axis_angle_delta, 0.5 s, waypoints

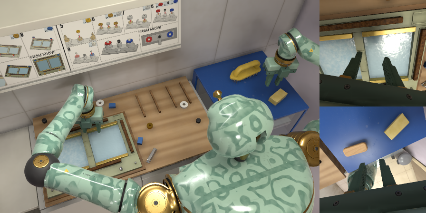R 399 -366 1060, 0 0 -100, -25 -97 0, 28. L 510 350 942, 0 1 -100, -33 -95 -1, 45. Base. Camera -158 325 1938, 55 -21 -81, -35 -94 1

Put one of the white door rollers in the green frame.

right position: 0.0 0.0 0.0
left position: 1.6 -18.3 -0.1; rotation: -0.04 0.01 -1.00 17.9
base: 0.0 0.0 0.0
